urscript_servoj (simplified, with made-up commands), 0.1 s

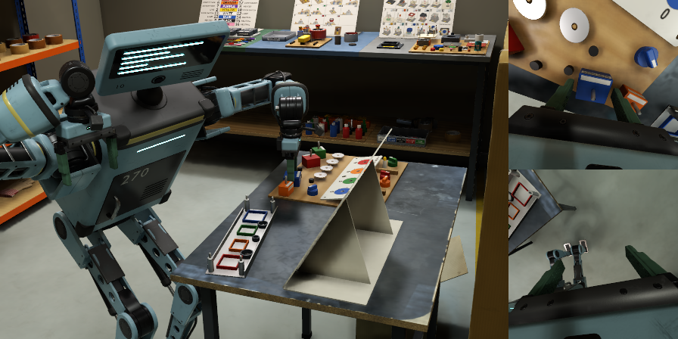R joints 168 69 -87 123 -52 115 -117, 342 -323 278, 0 0 -100, 0 -100 0, 110. L joints 143 91 -104 139 -88 92 -99, 341 376 46, 0 0 -100, 54 -84 0, 68. Torso joints 263. Base. Camera 1480 -999 776, -64 67 -37, 74 67 -4
right: servoj([2.9271, 1.2057, -1.5262, 2.1392, -0.9109, 2.0096, -2.0494])
right: rq_move(0)
left: servoj([2.4959, 1.5801, -1.8147, 2.4225, -1.5321, 1.6121, -1.7285])
left: rq_move(98)
set_torso([0.263])
set_base([0.000, 0.000, 0.0000])

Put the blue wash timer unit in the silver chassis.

left: servoj([2.4753, 1.5807, -1.8255, 2.4236, -1.5557, 1.5916, -1.7287])
left: rq_move(191)
set_base([0.000, 0.000, 0.0002])
